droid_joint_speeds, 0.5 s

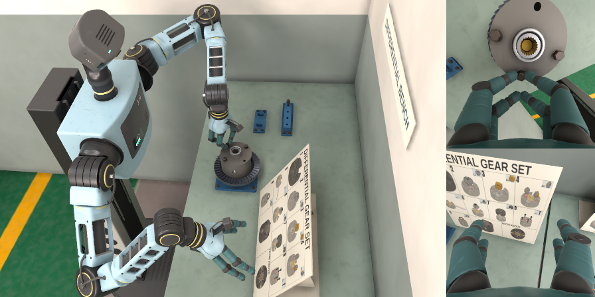R joints 1 44 25 133 -121 90 -86, 469 -341 259, 69 19 -70, 27 -96 0, 112, tips 18 -66 131, 19 65 131, -19 65 132, -19 -66 131. L joints 104 48 -111 131 -91 76 -39, 345 131 137, 1 0 -100, -51 -86 -1, 8, tips 19 13 130, 19 -12 131, -19 -6 128, -19 6 128. Torso joints 725. Base. Camera 576 -836 1223, -16 64 -75, 99 14 -8

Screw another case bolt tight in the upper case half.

[0.00, 0.00, 0.00, 0.00, 0.00, 0.00, 0.00, 0.00, 0.000, 0.000, 0.000, 0.000, 0.000, 0.000, 0.000, 0.000, 0.000, 0.000, 0.000, 0.000, 0.00, 0.00, -0.01, -0.13, 0.03, -0.02, -2.28, 1.00, 0.000, 0.000, 0.000, 0.000, 0.000, 0.000, 0.000, 0.000, 0.000, 0.000, 0.000, 0.000, 0.001, 0.000, 0.000, 0.000]
